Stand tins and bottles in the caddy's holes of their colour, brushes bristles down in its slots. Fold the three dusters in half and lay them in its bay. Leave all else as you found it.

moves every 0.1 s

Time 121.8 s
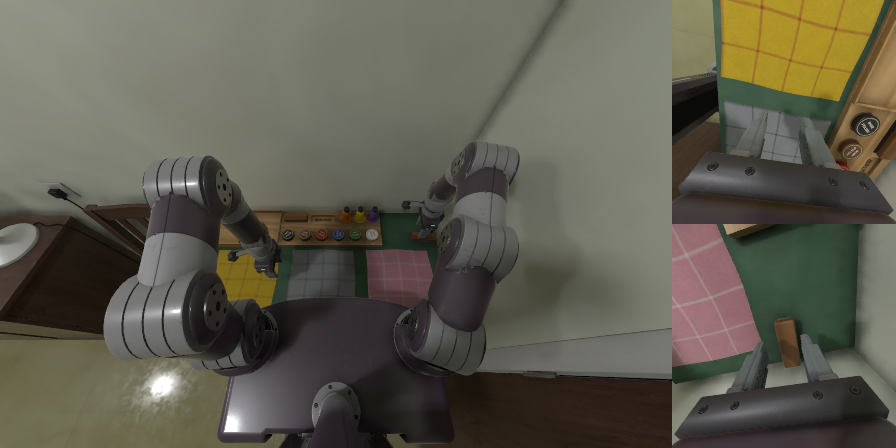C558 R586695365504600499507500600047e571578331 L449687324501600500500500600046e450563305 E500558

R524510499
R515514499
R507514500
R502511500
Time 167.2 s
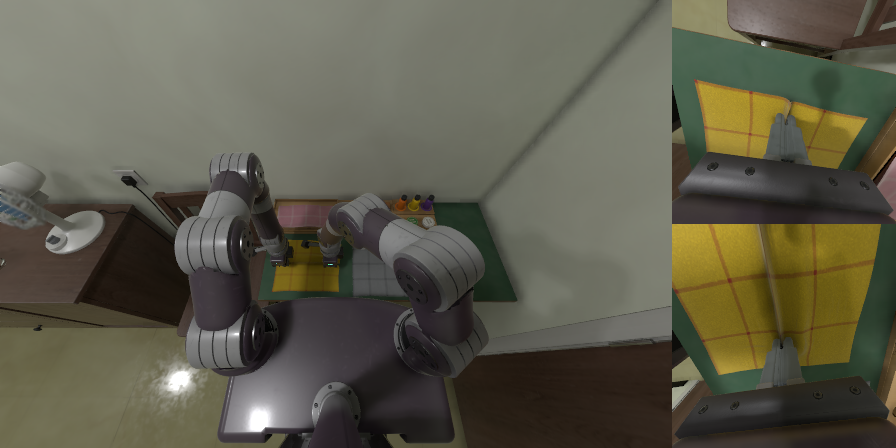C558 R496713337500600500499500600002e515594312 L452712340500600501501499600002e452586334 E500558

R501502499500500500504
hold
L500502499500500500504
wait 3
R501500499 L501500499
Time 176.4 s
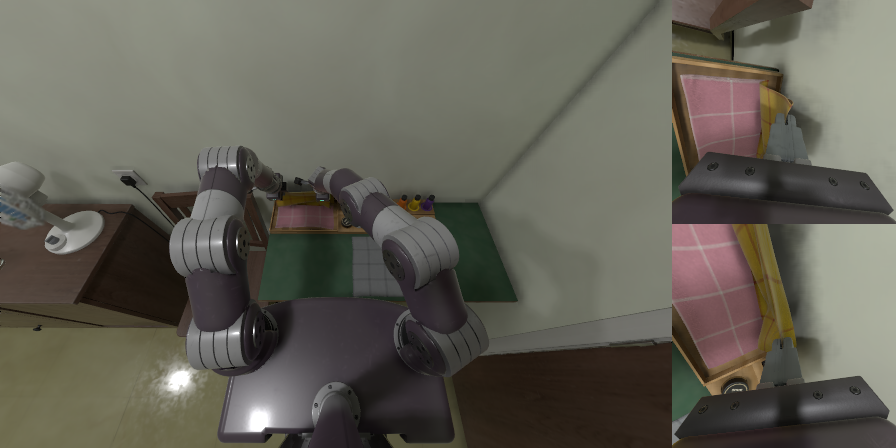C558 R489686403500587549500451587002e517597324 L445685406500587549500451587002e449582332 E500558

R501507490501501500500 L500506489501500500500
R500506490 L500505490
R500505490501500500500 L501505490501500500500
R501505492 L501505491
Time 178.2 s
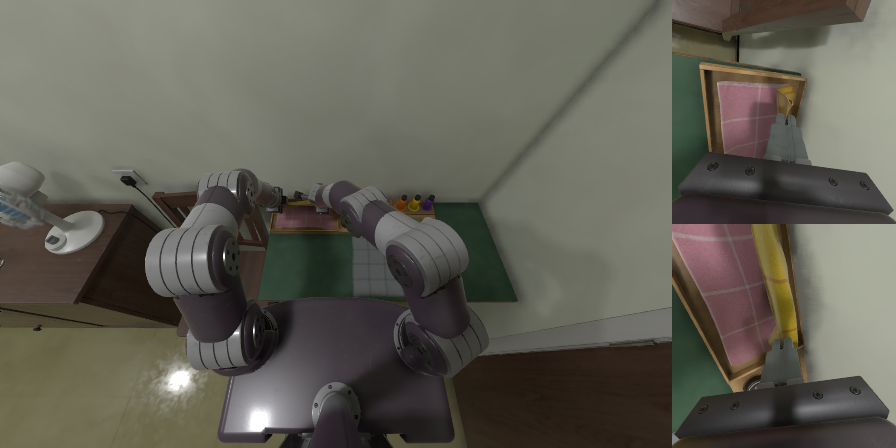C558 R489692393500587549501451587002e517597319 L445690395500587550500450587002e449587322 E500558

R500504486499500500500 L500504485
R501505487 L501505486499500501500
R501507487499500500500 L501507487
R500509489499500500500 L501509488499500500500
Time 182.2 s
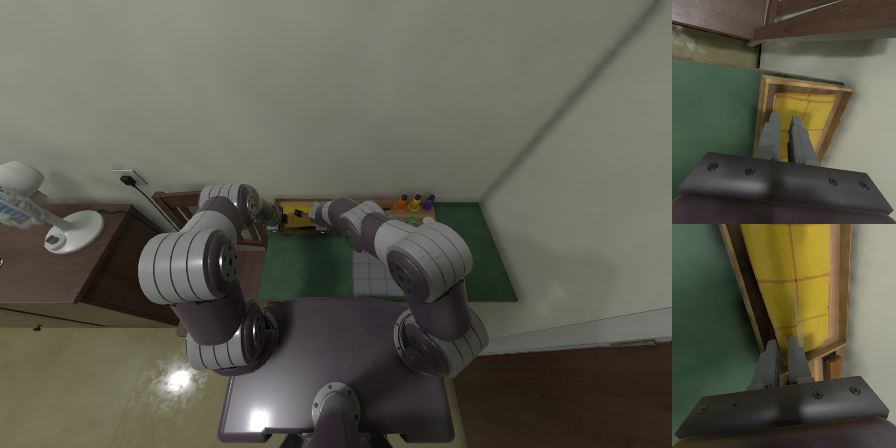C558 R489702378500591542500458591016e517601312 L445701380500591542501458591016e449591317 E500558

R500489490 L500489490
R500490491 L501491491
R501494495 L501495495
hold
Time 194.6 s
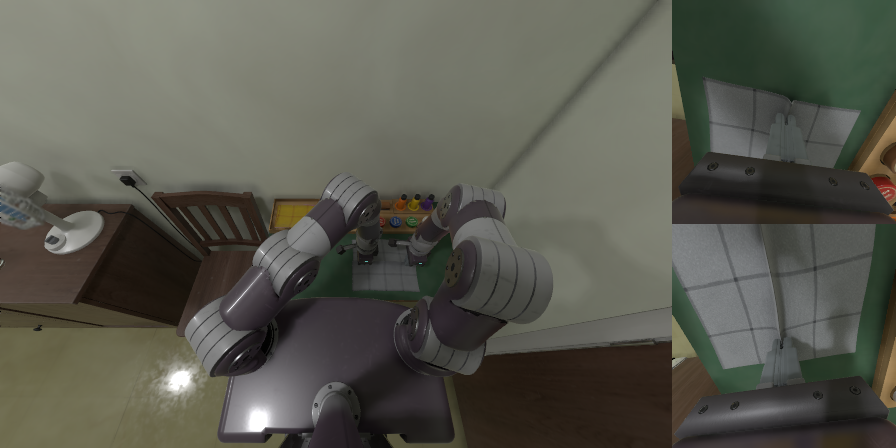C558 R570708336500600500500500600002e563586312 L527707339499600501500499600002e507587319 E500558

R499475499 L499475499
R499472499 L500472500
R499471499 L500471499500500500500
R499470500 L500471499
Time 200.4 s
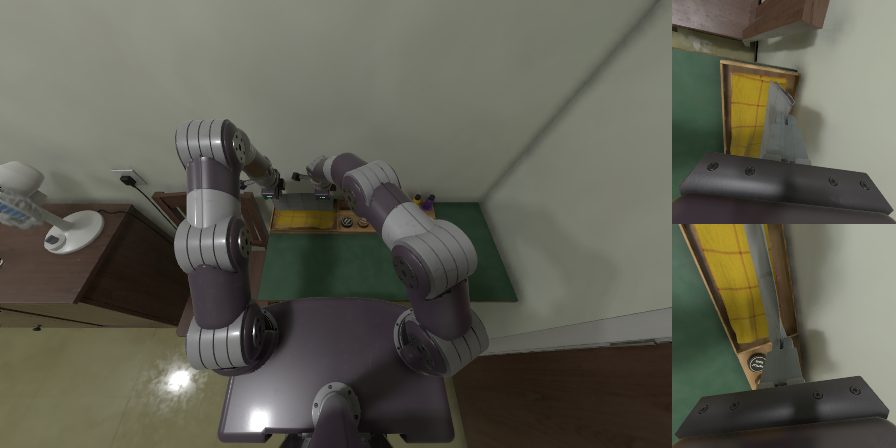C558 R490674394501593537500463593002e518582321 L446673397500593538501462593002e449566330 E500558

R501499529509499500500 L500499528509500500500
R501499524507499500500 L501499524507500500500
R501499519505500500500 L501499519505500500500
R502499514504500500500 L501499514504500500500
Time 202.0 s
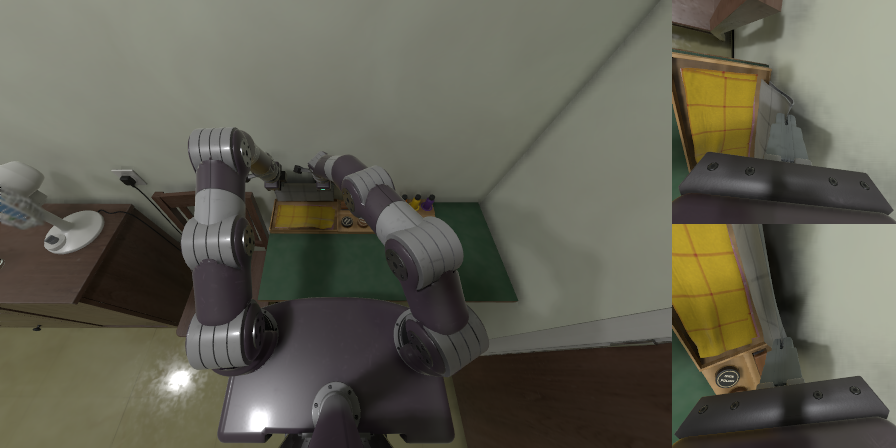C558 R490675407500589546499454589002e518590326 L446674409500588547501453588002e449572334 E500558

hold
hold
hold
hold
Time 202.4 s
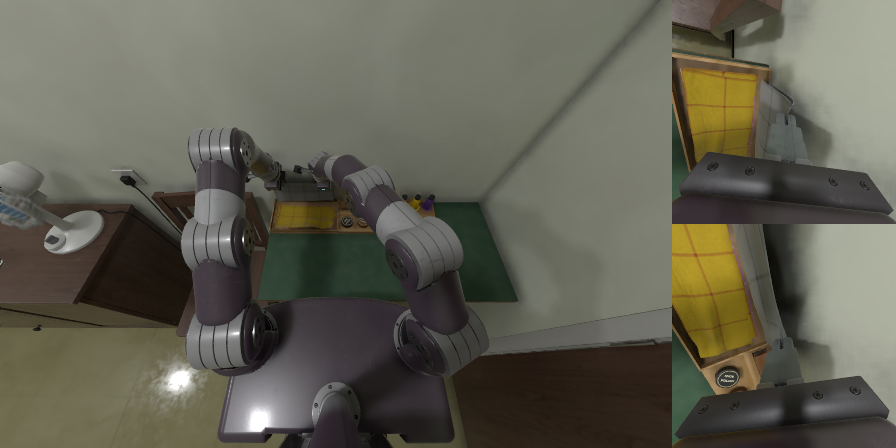C558 R490675407500589546499454589002e518590326 L446674409500588547501453588002e449572334 E500558

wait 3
R501501499 L500500499
R501504499501500500500 L500503499
R501506499 L501506499501500500500
R501508500 L501508500
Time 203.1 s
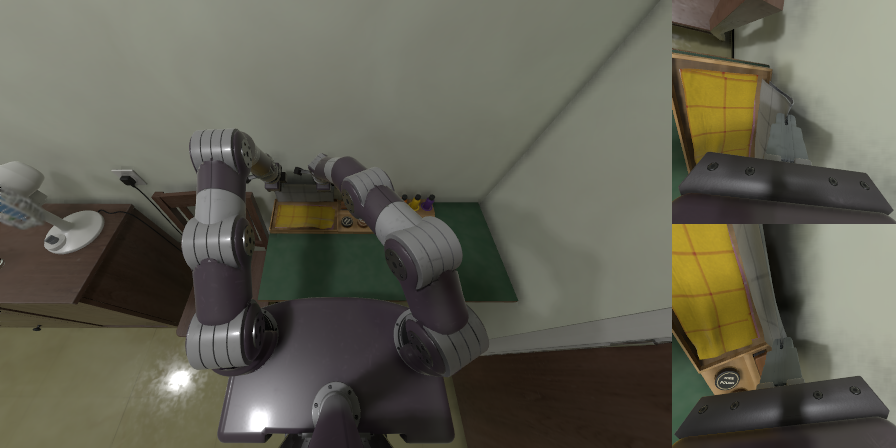C558 R490677407500588547499453588002e517591326 L446675409500588547501453588002e449574334 E500558

R501509500501501501500 L500510500
R501510498 L500510498501500500500
R501511496501500500500 L501510496
R501510493 L501509493501499500500
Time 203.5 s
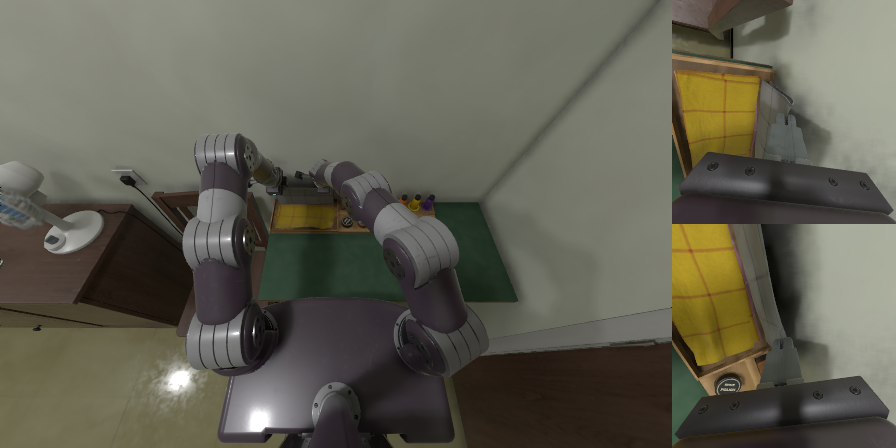C558 R490682406500588548500452588002e517594326 L446680409500588548501452588002e449577336 E500558

R501509491501500500500 L501508491
R501507490 L500507489502500500500
R501507489501500500500 L500507488
R501506488 L500507487
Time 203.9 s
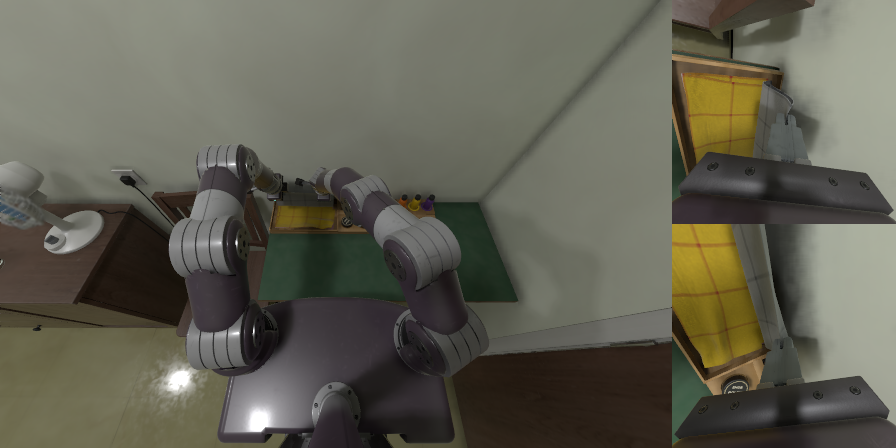C558 R490686402500587549500451587002e517595324 L446684405500587550500450587002e449581332 E500558

R501506489501500501500 L500508486500500500500
R501507489501501501500 L501507488
R500505489 L501506488
R501504491 L501505489
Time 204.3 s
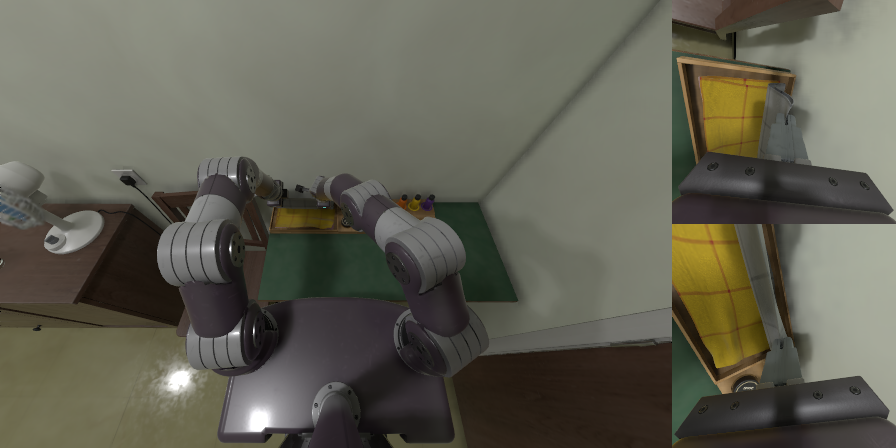C558 R490689398500587550501450587002e517596322 L446687401500587550500450587002e449584327 E500558

R501503493501500500500 L500504491501500500500
R501502495 L500502495
R501501497 L501500497
hold
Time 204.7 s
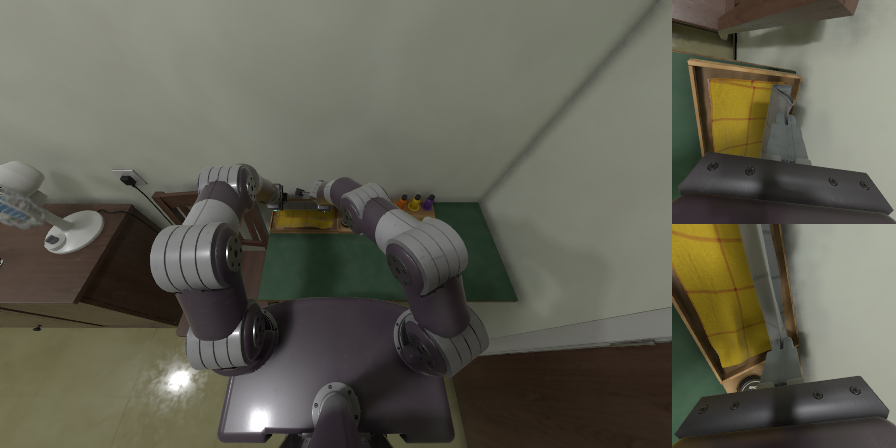C558 R490690396500586550501450586002e517596321 L446689399500586551500449586002e449586325 E500558

hold
hold
hold
R501499498 L500500497
R501501496 L500501496
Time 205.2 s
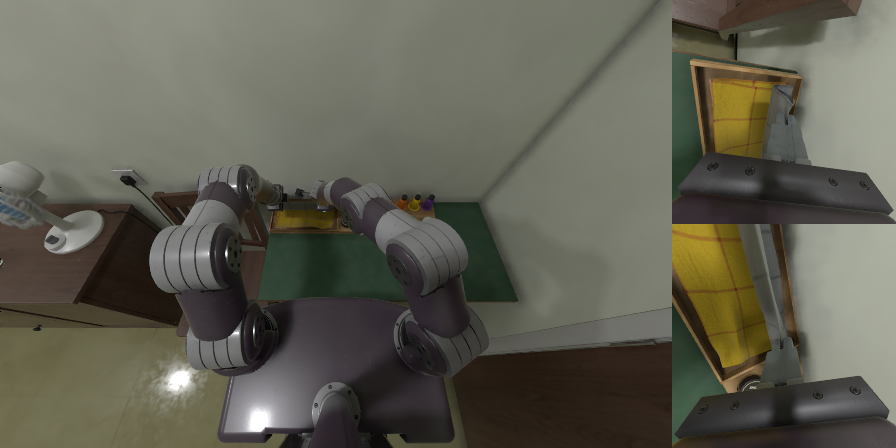C558 R490690396500586550501450586002e517596320 L446689398500586550500450586002e449586324 E500558

R500503494 L501503494
R500505492 L501505491499500500500
R501506489499500500500 L500506490
R501508488 L500508488499500500500
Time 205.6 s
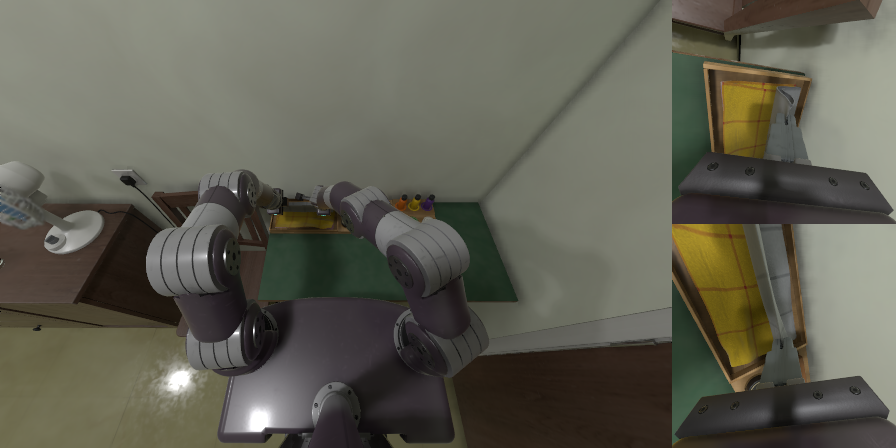C558 R490693392500587549501451587002e517597319 L446692395500587549500451587002e449588322 E500558

R500509488498500499500 L501509488499500500500
R500509488 L501509488499500501500
R501509488499500500500 L501509488498500501500
R501509489499500501500e502507495 L501509488e500501503
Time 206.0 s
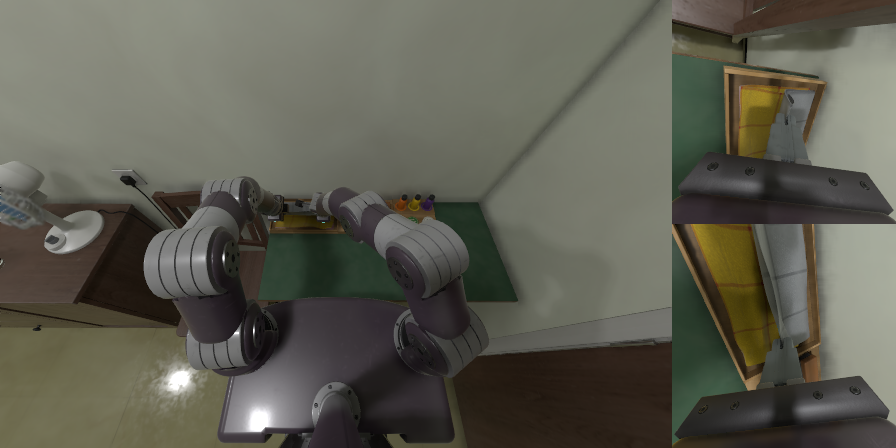C558 R490698387500588548501452588002e516599317 L446696390500588547500453588002e450590320 E500558

R501509489498499500500 L501509488499500500500
R501509489 L500510487499500500500
R500508490499500500500 L500508489499500500500
R500506491 L500507491
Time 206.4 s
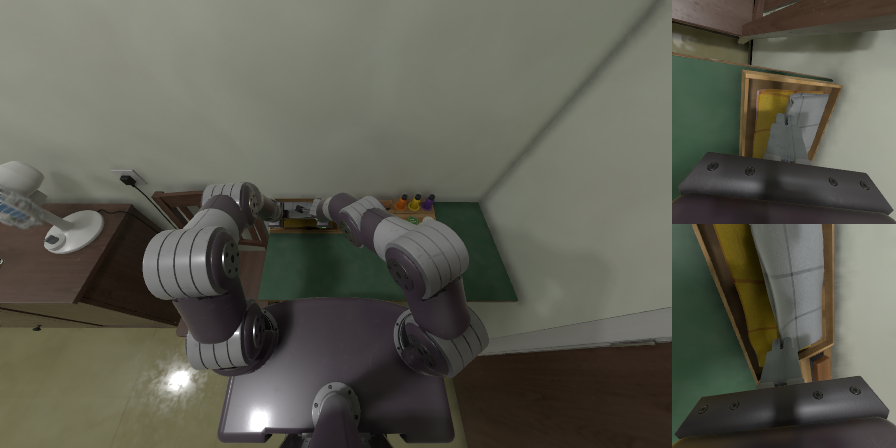C558 R490702383500589546500454589002e516601316 L446700385500589546500454589002e449592319 E500558

R501505493 L501505494
R501502496 L501502496
L501499499500500500500
L501499499
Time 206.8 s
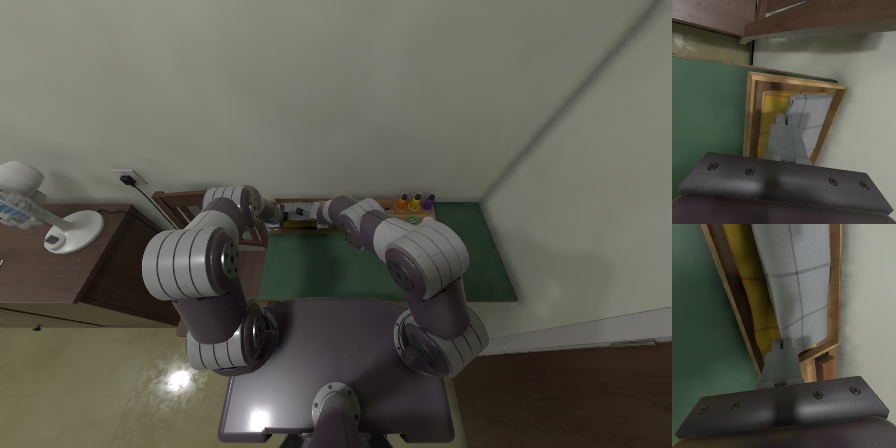C558 R490703382500589546500454589002e516602315 L446702385500589546500454589002e449594318 E500558

hold
hold
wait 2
R500501499499500500500 L500500498499500500500
R500502498498500500500
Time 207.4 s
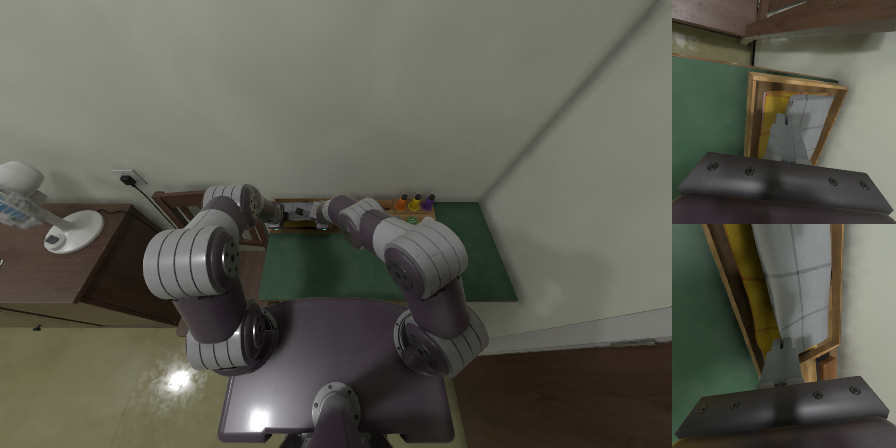C558 R490703382500590545500455590002e516602315 L446702384500589545500455589002e449593319 E500558

R501502498498500501500e500504501 L501501498498500500500
R501502497497500501500 L501502498497500500500
R501502498497500500500 L501502497497500500500
R501502499498500500514 L501501498498500500514
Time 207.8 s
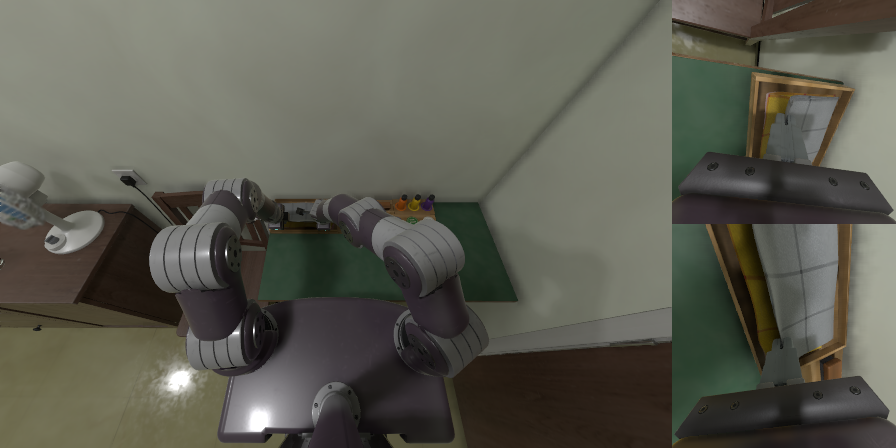C558 R490705381500591541500459591002e516603316 L446703384500591542500458591002e449593322 E500558

R500499501 L501499501
R501497503 L501497504
R501497503 L501497502
R501498500
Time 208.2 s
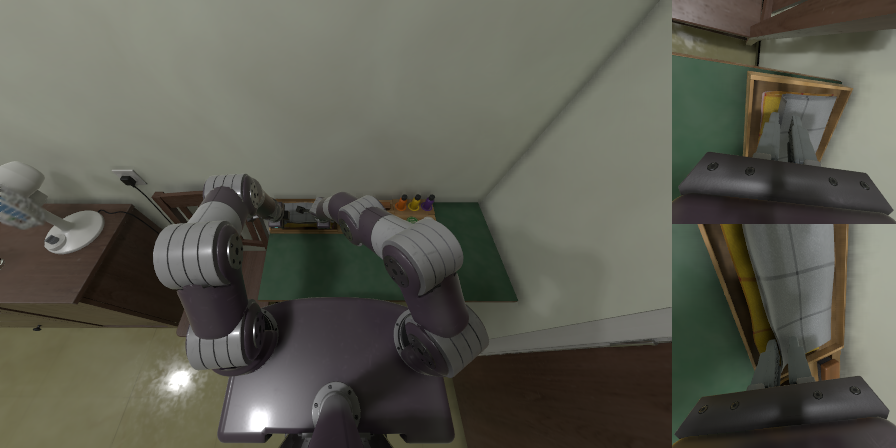C558 R490705383500591540500460591016e516603318 L446703385500591541500459591016e449592324 E500558

R501497497 L500497497
R501495495500500500500 L500495495
R501493493 L501492493
R500490492 L501491491
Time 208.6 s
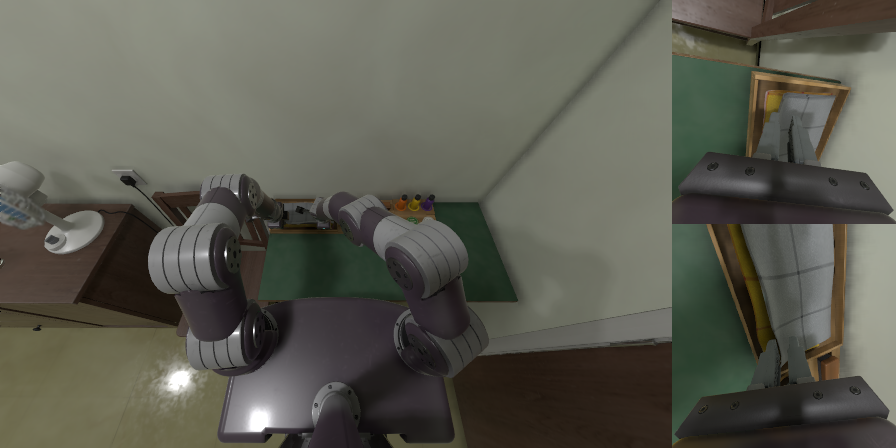C558 R490702381500591540500460591016e516601316 L446701383500591541500459591016e449590323 E500558

R500489490 L501489490
R500488490 L501488490
R501489490 L501489490
R501491491 L500491491
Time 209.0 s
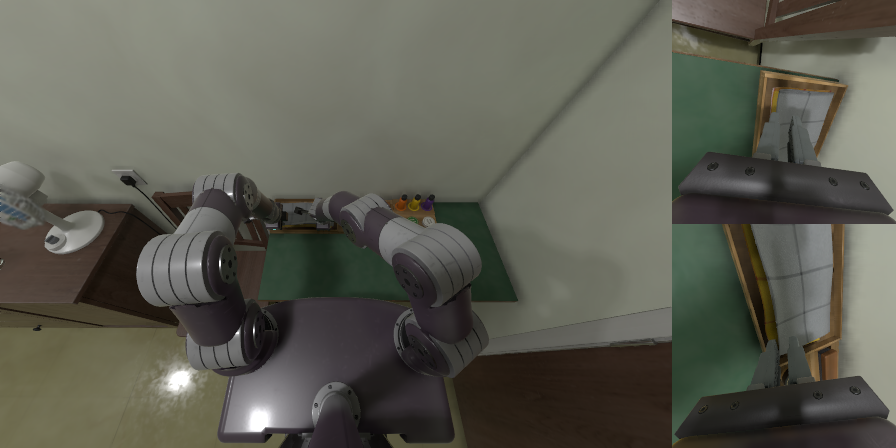C558 R490698377500591541500459591016e517596313 L446696379500591541500459591016e449585319 E500558

R501494495 L500495495
R501498498
hold
L501499499
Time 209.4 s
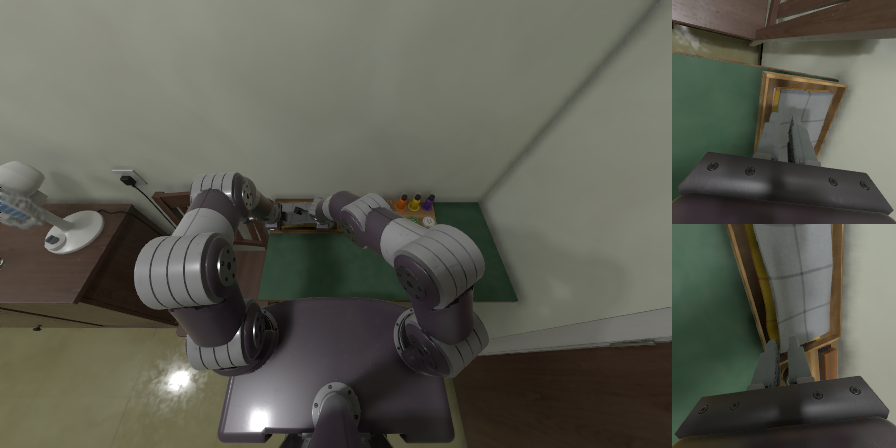C558 R490697376500592540500460592016e517595312 L446696379500591541500459591016e449584318 E500558

hold
R501497496 L501497497
R500495494499500500500 L501495495499500500500
R500490488497500500500 L501492489497500500500
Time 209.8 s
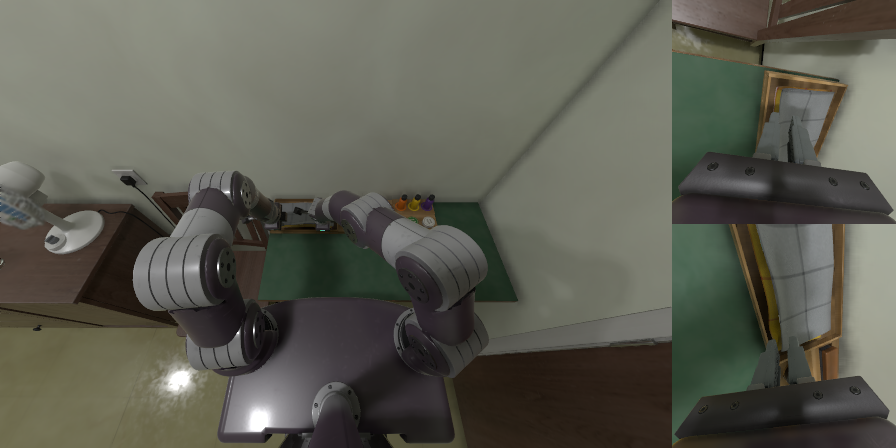C558 R490696374500592539500461592016e517594312 L446694377500592540500460592016e449583318 E500558

R500486482495500500500 L501488484495500500500
R501482476492500500500 L500485480492500501500
R502480473489500500511 L500483477489500501511
R503484477490500500500 L501486481490500500500
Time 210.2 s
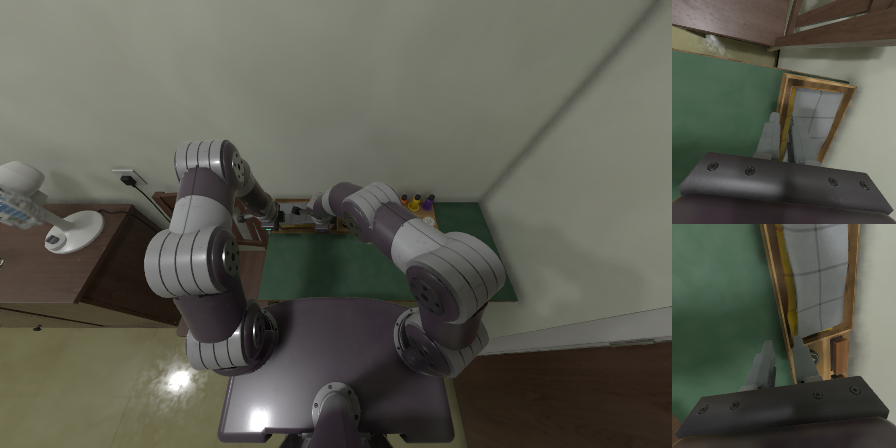C558 R490689366500596529500471596027e518584310 L446688370500595530500470595016e449571324 E500558

R503490484493500500500 L501492486493500500500
R504492487494500500500 L501493490495500500500
R504492488495500500500 L501493490495500500500
R504492488495500500500 L502494488495500499500
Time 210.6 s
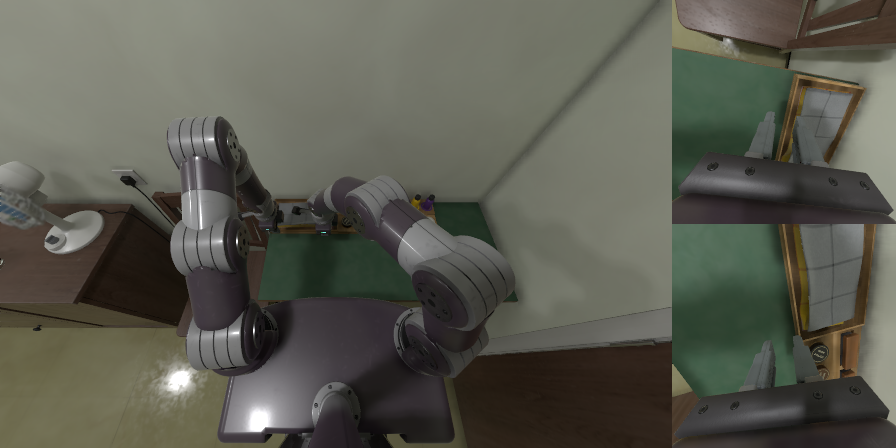C558 R491685359500598520500480598027e519579308 L446685364500598520500480598027e448564328 E500558

R503492488495500500500e502492499 L502494488495500499500e500495498
R506491485494500500513 L500491487494500500513
R513486476490500500500 L498483474489500502500
R517480470489500501514 L496475467487500502518
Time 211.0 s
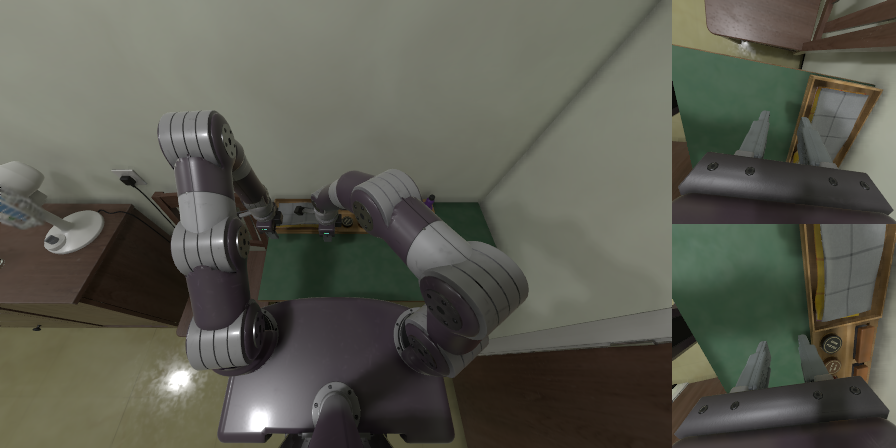C558 R495680351500600508500492600053e521573306 L446680356500600509500491600053e448560326 E500558

R522481467490500500500 L498478468490500501500
R524482469493500500513 L500480470493500500513
R525484471496500500500 L500481471
R525484472498500499513 L499481472499500500513
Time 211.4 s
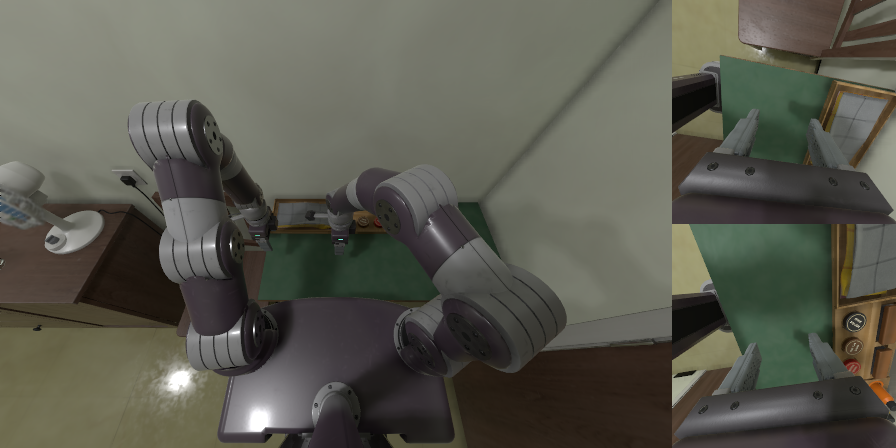C558 R505672338499600500500500600080e528564299 L445672343500600500501500600079e448551318 E500558

R524484473 L499481472
R523485474 L500483474
R519488478 L500486478
R515491484e505482494 L500490483e500493490
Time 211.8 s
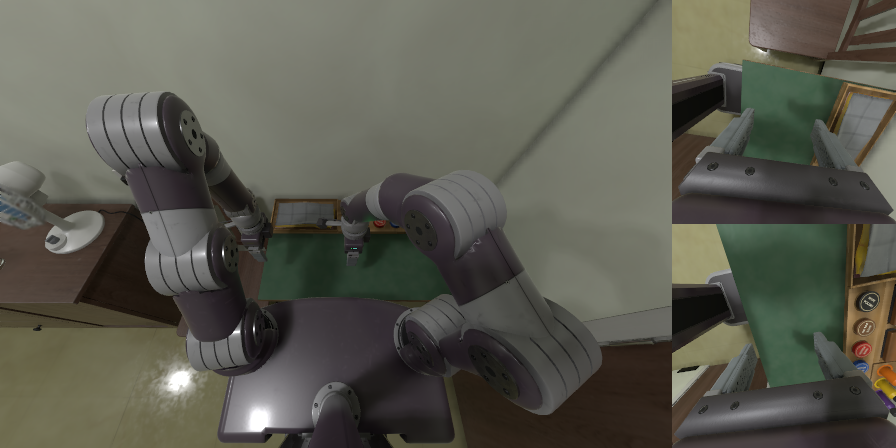C558 R514667329500600500500500600080e535557290 L445665333500600501501499600080e448544309 E500558

R509494490e501485502 L500494490e501495489
R504497495e500493501 L500497496e501498491
R502499498 L500498498e501499495
Le500499500
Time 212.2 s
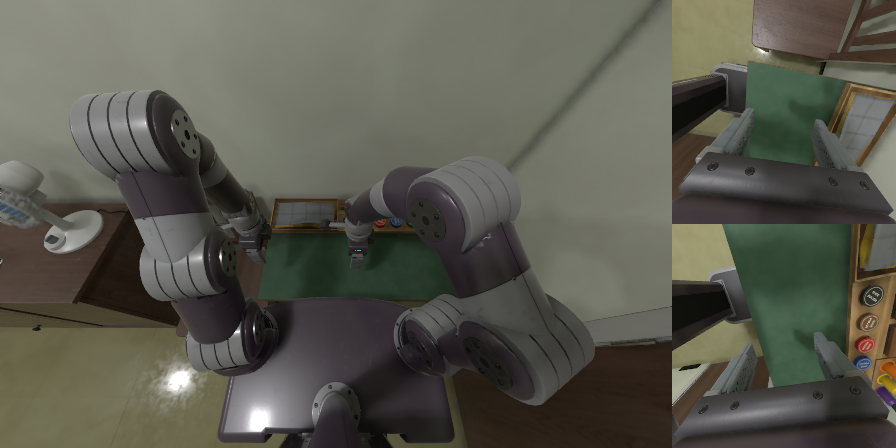C558 R516665326500600500500500600080e536552290 L445664331500600500501500600080e448542305 E500558

hold
hold
hold
hold
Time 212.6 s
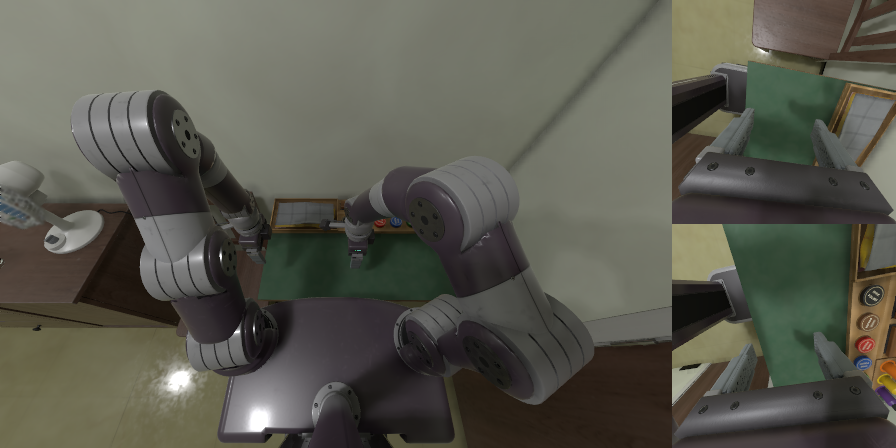C558 R516665327500600499500501600080e535552290 L445664331500600500501500600080e448542306 E500558

hold
hold
hold
hold
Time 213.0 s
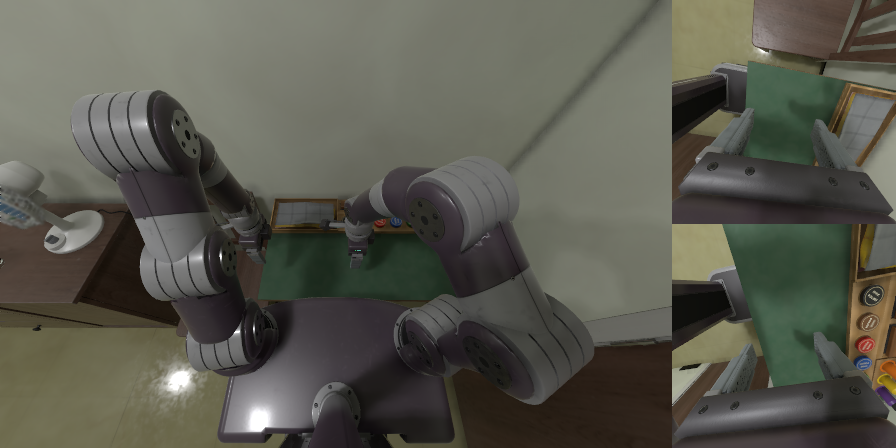C558 R516665327500600499500501600080e535552290 L445664331500600500501500600080e448542306 E500558

done
